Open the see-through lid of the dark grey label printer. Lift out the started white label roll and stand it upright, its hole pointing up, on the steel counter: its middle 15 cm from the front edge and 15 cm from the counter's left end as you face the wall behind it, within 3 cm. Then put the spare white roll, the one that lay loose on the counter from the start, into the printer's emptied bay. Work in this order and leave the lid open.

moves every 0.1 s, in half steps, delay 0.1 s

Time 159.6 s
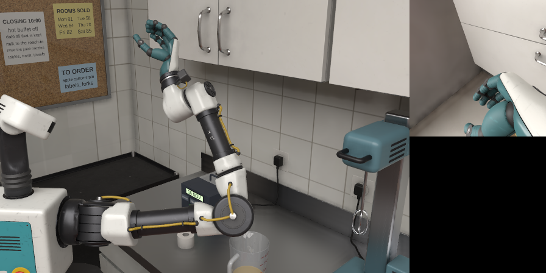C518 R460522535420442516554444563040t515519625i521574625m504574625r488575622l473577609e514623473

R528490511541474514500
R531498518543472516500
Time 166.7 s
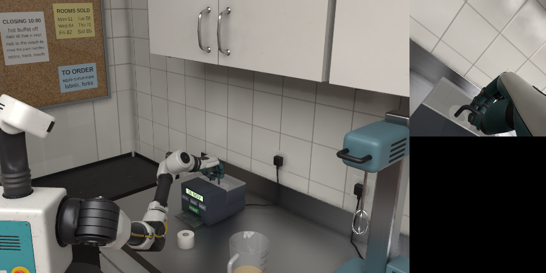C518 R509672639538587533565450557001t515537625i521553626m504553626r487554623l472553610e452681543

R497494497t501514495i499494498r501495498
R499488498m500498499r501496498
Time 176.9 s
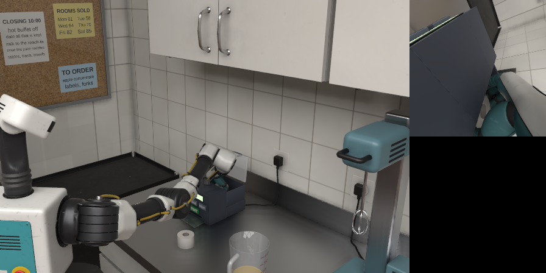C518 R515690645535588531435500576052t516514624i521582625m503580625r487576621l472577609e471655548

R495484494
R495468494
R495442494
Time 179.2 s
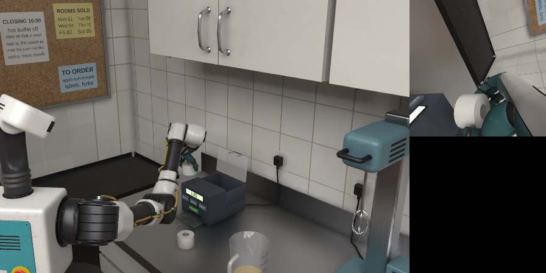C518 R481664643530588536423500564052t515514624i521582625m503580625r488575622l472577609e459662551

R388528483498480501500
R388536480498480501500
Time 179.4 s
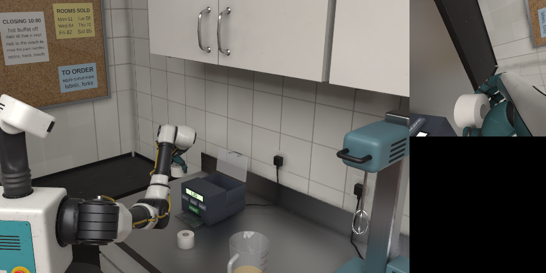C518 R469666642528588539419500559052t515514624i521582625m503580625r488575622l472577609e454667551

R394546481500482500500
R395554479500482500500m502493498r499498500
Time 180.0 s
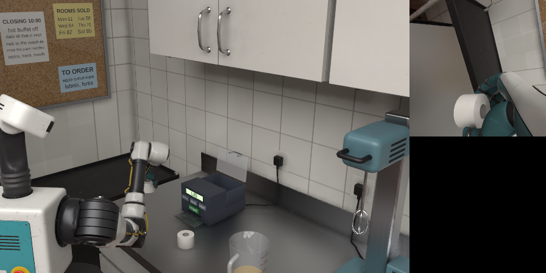C518 R439682637520588543409500542052t515514624i521582625m505580625r487575622l472577609e436681546

R440576483500486500500
R460568487500490500500
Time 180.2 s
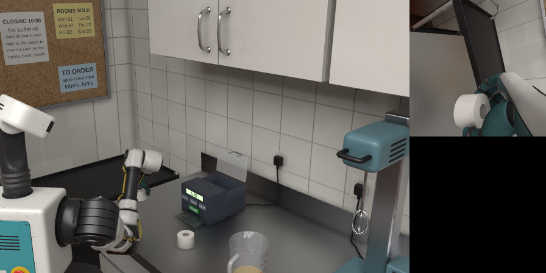C518 R432690635517588544407500537052t515514624i521582625m505580625r487575622l472577609e430685542

R479552494
R490540495
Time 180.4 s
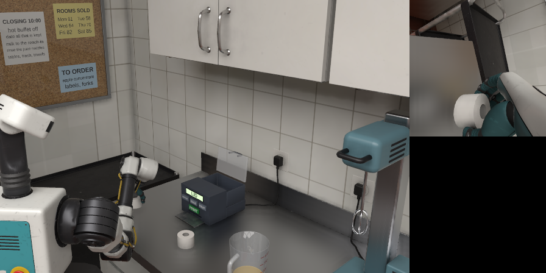C518 R427697634516588544406500534052t515514624i521582625m505580625r487575622l472577609e428688540

R496522498
R499514498t500514498i499493499m500495499
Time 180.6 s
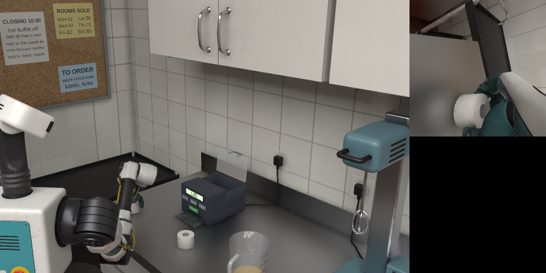C518 R426702634515588544406500533052t515514624i521582625m505580625r487575622l472577609e427690538

Rt500505500i500498500m500498500r500499500
Rt500499500i500501500m500501500r500501500l500501500
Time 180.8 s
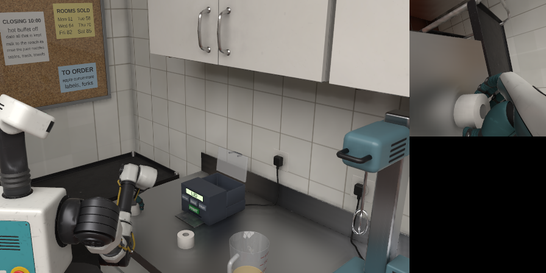C518 R426703634515588544406500533052t515513624i521582625m505580625r487575622l472577609e427691537

Rt500497500i500503500m500503500r500504500l500504500
Rt500495500i500505500m500505500r500506500l500506500
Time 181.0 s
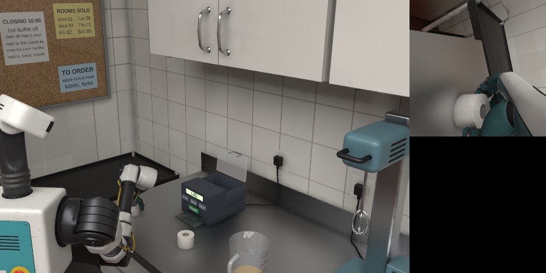C518 R426704634515588544406500533054t515512624i521583625m505581625r487575622l472577609e427691537

Rt500491500i500509500m500509500r500514500l501511500
Rt500493500i500505500m500506500r501511500
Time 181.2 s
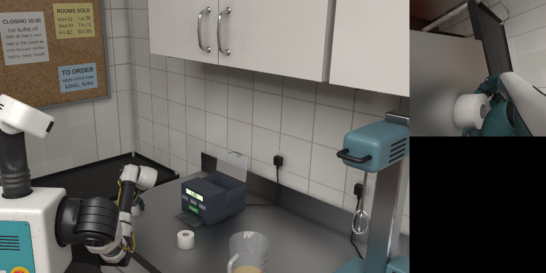C518 R427704634515588544406500533059t515510624i521585625m504583625r487578622l472581609e427691537

R497496497t500497500i500501500
Rl500502499
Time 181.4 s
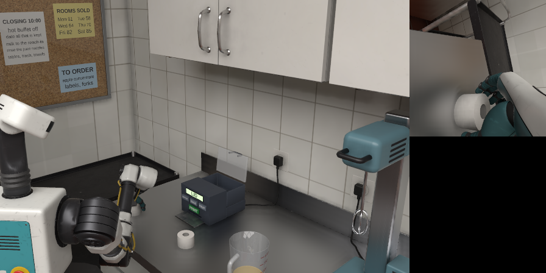C518 R427704634515588544406500533070t515505624i521590625m504589625r487587622l473589609e427691537

hold
hold
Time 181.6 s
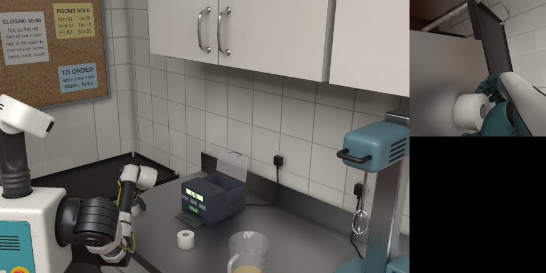C518 R427704634515588544406500533070t515504624i521589625m504589625r488589622l473589609e427691537

Rl499503499
hold
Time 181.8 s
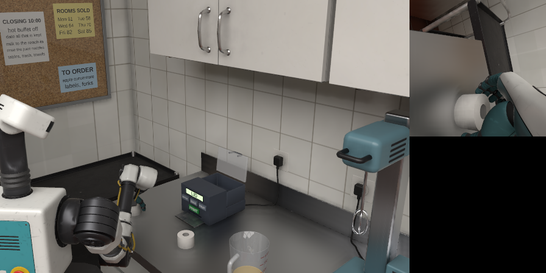C518 R427704634515588544406500533069t515505624i521589625m504589625r488589622l473588610e427691537

R497498500
R498498501
hold
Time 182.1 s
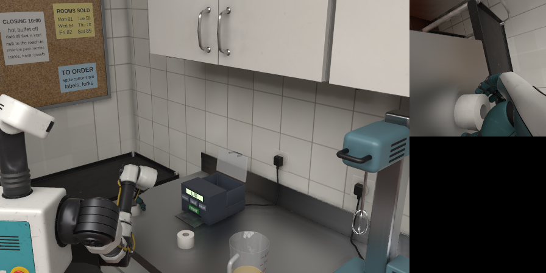C518 R426704634515588544406500533069t515505624i521589625m504589625r488589622l473589609e427691537

hold
hold
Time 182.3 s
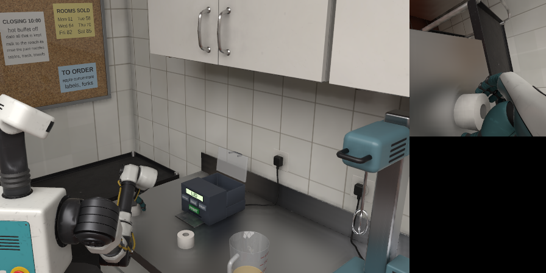C518 R427704634515588544406500533069t515505624i521589625m504589625r488589622l473589609e427690537

R499486496t500495500i500505500m500505500r500506500l499507497
R498472494t500494500i500506500m500506500r500507500
R501452492502502499500
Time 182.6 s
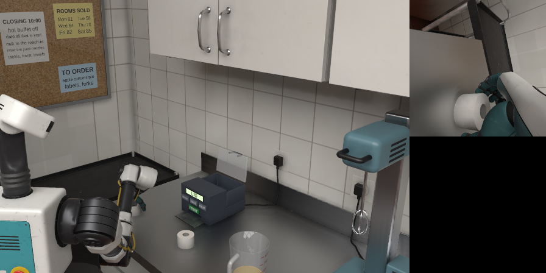C518 R427704634515588544406500533071t515504624i521590625m504590625r488590622l473589609e427690538

R502438487502508499500t500497500l499505498
R518432474500518500500
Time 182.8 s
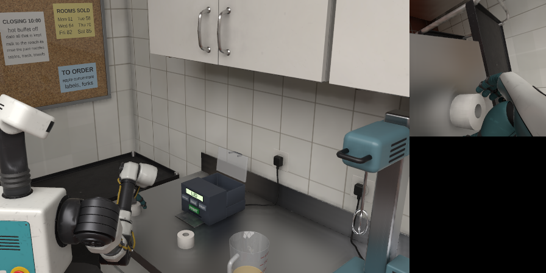C518 R427700634515588544406500533080t515500624i521594625m504594625r488595622l473592608e427690538

R531440460500526500500
R548458443500536500500
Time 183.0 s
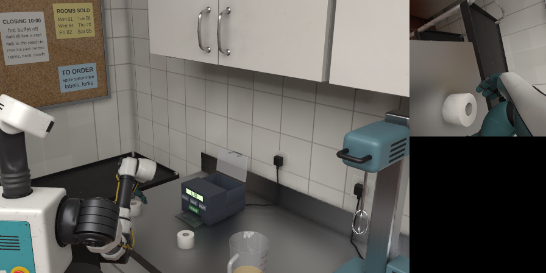C518 R428693632518588544407500538081t515498624i521595625m504595625r488596622l473593608e426689539

R558474429502540499500l500503499
R564486418500544497500
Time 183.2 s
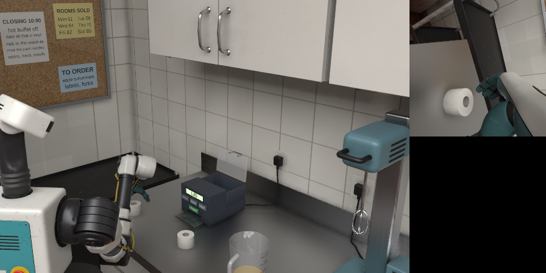C518 R433689627522588542412500548082t515498624i521595625m504595625r488596622l472594607e427691537

R566494414500544497500
R568500410499544498500
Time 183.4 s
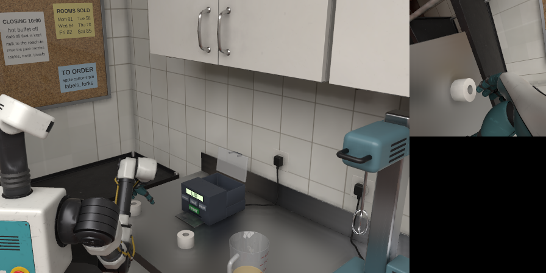C518 R439687619528588539420500560082t515498624i521595625m504595625r488596622l472596607e427695533

R568504407499544498500
R569506406500544497500
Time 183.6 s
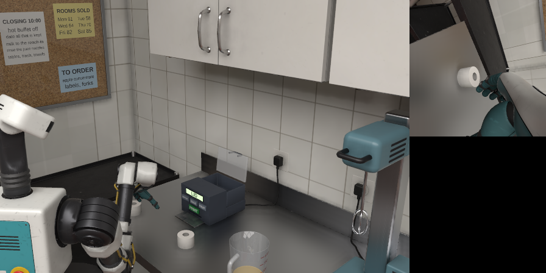C518 R446688610534588534429500571082t515498624i521595625m504595625r488596622l472596606e429699527

R568506407500544497500
R566504409500544497500
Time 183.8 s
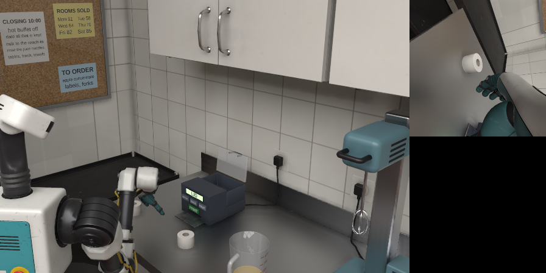C518 R453688601539587529440500580082t515498624i521595625m504595625r488596622l472597606e431703522

R565500410500544497500
R559496412499542498500
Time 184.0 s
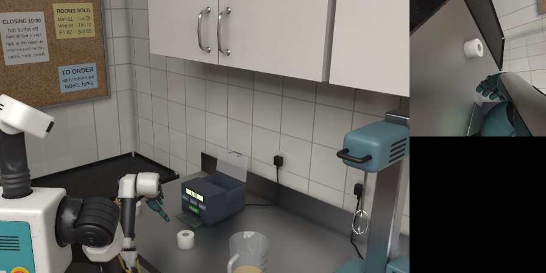C518 R460689592543587524453500588082t515498624i521595625m504595625r488596622l472597606e435706515

R554494419500540500500
R540492439500530500500
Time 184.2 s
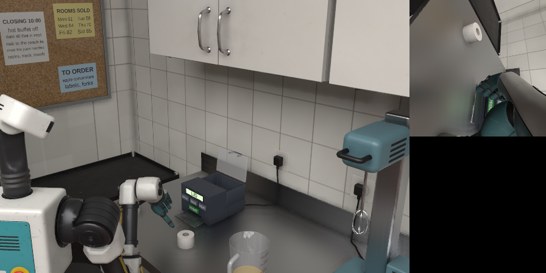C518 R466689583547587517466500594082t515498624i521595625m504595625r488596622l472597606e439708510

R526492459500522497500
R511494480
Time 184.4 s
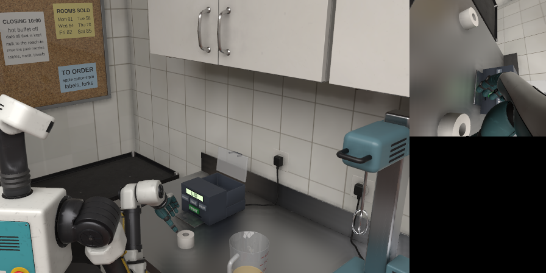C518 R470689576548587512477499597082t515498624i521595625m504595625r488596622l472597606e445709505

R502496493499504498500
hold
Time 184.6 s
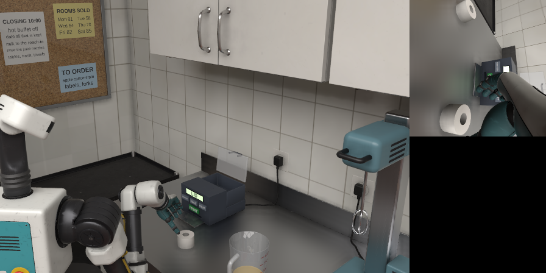C518 R472688574549587510481499598082t515498624i521595625m504595625r488596622l472597606e445710504

hold
R497498500
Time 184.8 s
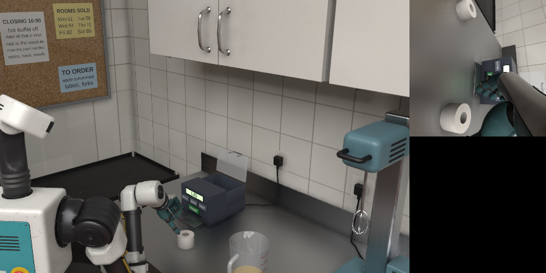C518 R472688574549586510481500598082t515498624i521595625m504595625r488596622l472597606e446709504

hold
hold
R494498500
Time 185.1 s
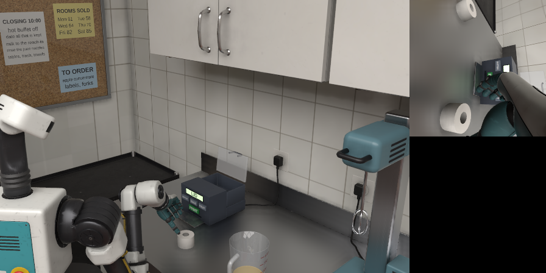C518 R472688574549587510481500598082t515498624i521595625m504595625r488596622l472597606e446709504

hold
hold
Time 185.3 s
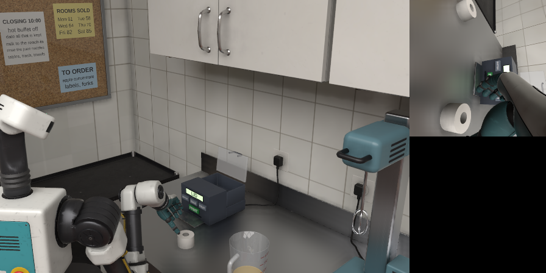C518 R472688574549586510481500598082t515498624i521595625m504595625r488596622l472597606e445709504

hold
R503504500
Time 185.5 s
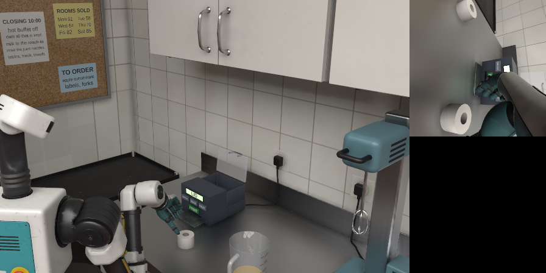C518 R472688574549586510481500598082t515498624i521595625m504595625r488596622l472597606e445710504

R507514502
R514530501
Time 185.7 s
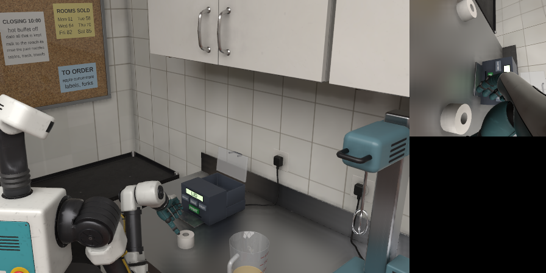C518 R473689574549586510481500598082t515498624i521595625m504595625r488596622l472597606e445710504

R520540504t500505500i500496500m500495500r500495500l500496502
R524546503t500506501i500497500m500499500
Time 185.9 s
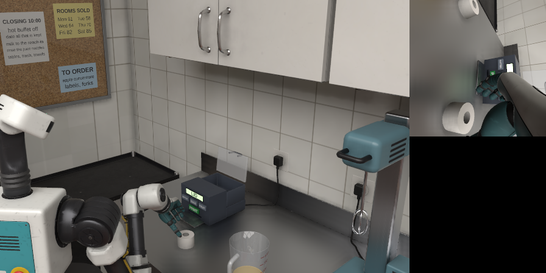C518 R474692574549586509481500598082t515498624i521595625m504595625r488596622l472597606e448710500

R522544505t500504500i500496500m500496500r500496500
R518538503t500506500i500497500
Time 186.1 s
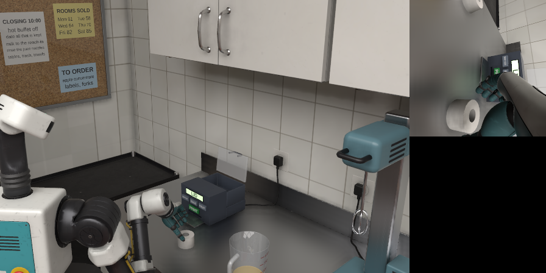C518 R477697575549587509481500598075t515503625i521592625m504592625r488592622l472593608e454710494

R514530504t500500499i500499500
R508520503t500499500
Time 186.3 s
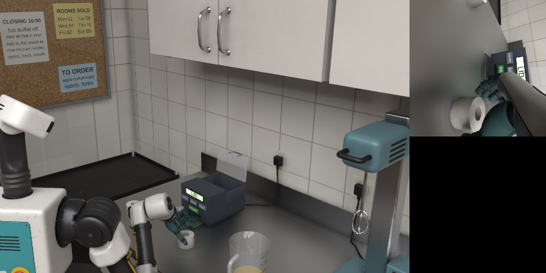C518 R479701575549587509481500598070t515505625i521590625m504591625r488591622l472593608e458710490

R504512502
R500504500
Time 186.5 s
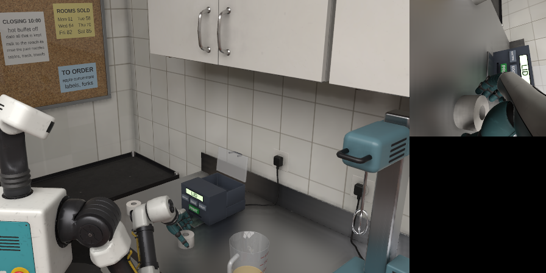C518 R480703576549587509481500598072t515504624i521590625m504590625r488591622l472593608e460709487

hold
hold
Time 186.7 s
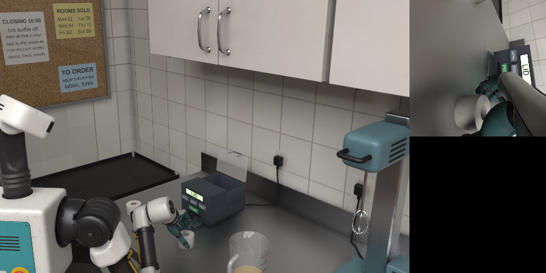C518 R480704576549587510481500598072t515503625i521590625m504590625r488591622l472593608e461709486

Rt500505500i500494500m500494500r500494500l500493501
Rt500511500i500488500m500488500r500488500l500486501
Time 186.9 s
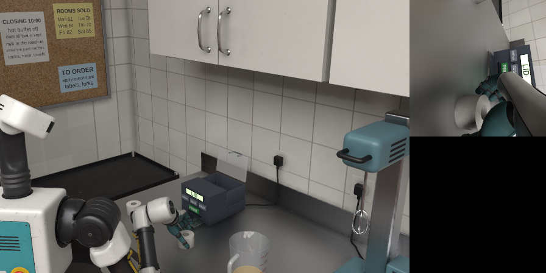C518 R480704576549587510481500598072t515503625i521590625m504590625r488591622l472592608e461709486

Rt500511500i500488500m500488500r500488500l500486501
Rt500510500i500489500m500489500r500489500l500495500
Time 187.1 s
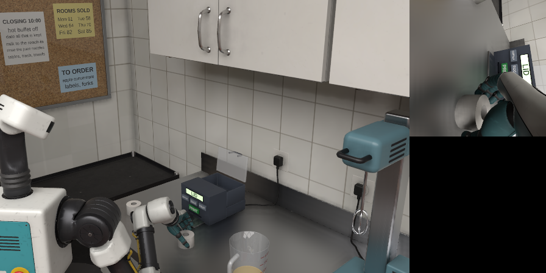C518 R480704576549587510481500598058t515510625i521582625m504582625r488583622l472582609e461709486

Rt500498500i500503500m500495500r500495500l500497500
Rt500503500i500499500m499500500r500496500
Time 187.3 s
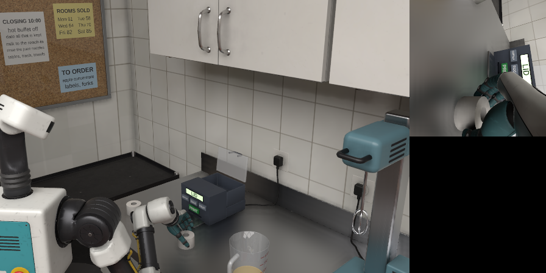C518 R480704576549587510481500598053t515511625i521579626m504578626r488577622l472579609e461709486

Rt501511499i500496499m500500499
Rt501518498i500490499m500498499
Rt501517498m500496499
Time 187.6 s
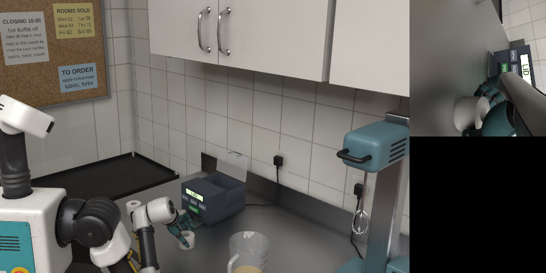C518 R480704575549587510481500598053t515511625i521580625m504578626r488575622l472577609e461709486

Rt501518498i499489499m500493499r500496500l500497500
Ri499488499r500497499
Rr500497499
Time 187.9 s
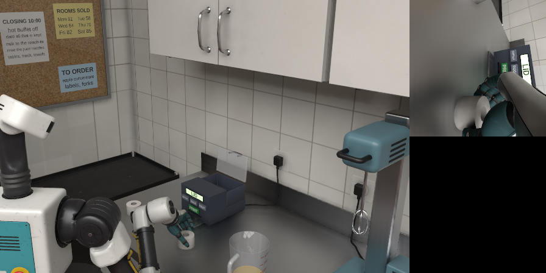C518 R480704576549587510481500598051t515513625i521580625m504578625r487574622l472575609e461709486

Rr500497499
hold
